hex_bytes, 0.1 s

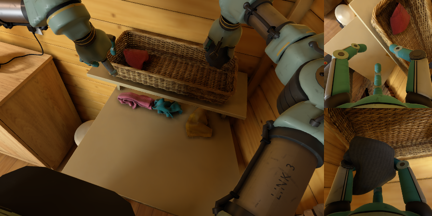R 219 382 557, 12 90 42, -56 -28 78, 16, tips 0 -21 146, 12 7 147, -12 6 147. L -145 401 487, 14 88 46, 39 -47 79, 60, tips 0 38 146, 33 -19 147, -33 -19 147. Base. Camera 874, 6 79 61, 100 -7 0

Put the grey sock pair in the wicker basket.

79B815864800800800E878008008008008008008008008007FA7AB8128027FA80F93E800800800800800800800800800800800800
